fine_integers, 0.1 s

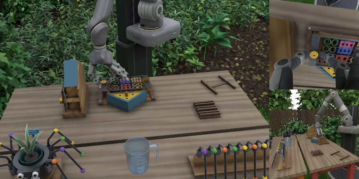R 174 -438 106, 1 0 -100, 53 85 0, 33, tips 0 -29 176, 30 120 161, 0 27 178, -30 120 161. Base. Camera 1219 -1091 863, -64 53 -56, 65 76 -4
17393,-43778,10560,8572,30161,-46,3285,0,-2925,17561,3034,12014,16080,0,2690,17805,-3034,11956,16120,0,0,0

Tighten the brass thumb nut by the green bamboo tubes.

17408,-43785,10585,3728,31132,-26,3365,0,-2947,17556,3034,12392,15767,0,2642,17808,-3034,12395,15728,1,-1,-4
